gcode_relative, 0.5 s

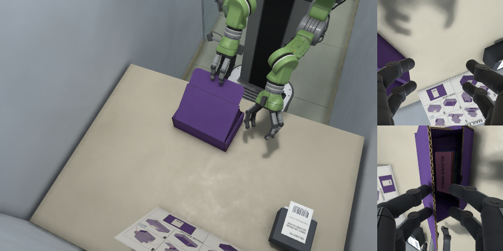R 482 -12 212, 56 1 -83, -83 -1 -56, 24, tips 18 -20 147, 18 20 146, -18 20 147, -18 -20 147. L 568 202 129, 63 9 -77, 23 92 30, 70, tips 18 43 147, 18 -43 147, -18 -43 147, -18 42 147. Base. Camera 1069 280 1080, -36 -29 -88, -52 85 -7

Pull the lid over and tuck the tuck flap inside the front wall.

T1 G91 G1 X0.2 Y0.4 Z-0.1 A0.0 B0.0 C0.0 S24.0
T2 G91 G1 X100.7 Y-5.0 Z7.5 A-1.9 B3.4 C-17.9 S70.3
